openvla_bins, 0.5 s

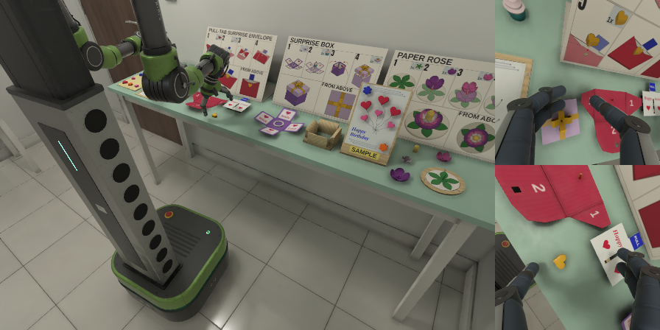R -134 -268 1231, 15 43 89, 79 -59 15, 116, tips 0 -67 145, 12 66 147, -12 66 147. L -318 -456 1388, 54 46 70, 75 11 -65, 35, tips 0 27 145, 12 -25 147, -12 -25 147. Base. Camera 1446, -7 -75 -65

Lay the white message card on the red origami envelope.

146 116 130 137 161 200 238 128 128 128 128 128 128 128 128 128 128 128 128 128 128 128 71 128 128 128 128 128 128 128 128 128 128 128 128
